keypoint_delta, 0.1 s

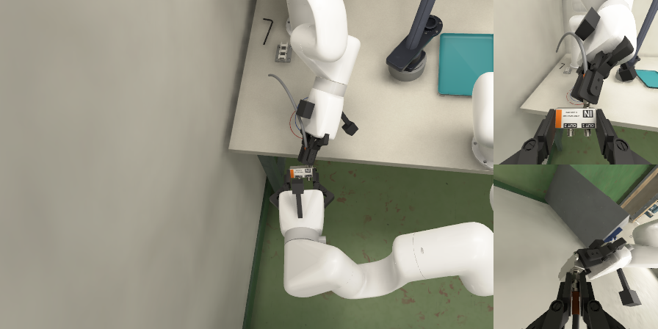R -58 1049 425, -37 48 -79, 49 -62 -61, 11. L -78 1074 370, 1 27 96, 100 0 -1, 54. Camera 1247, -18 92 36, 98 19 0

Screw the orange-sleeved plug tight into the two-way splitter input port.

R503495494501505505484516516 L500500500491500500510500500
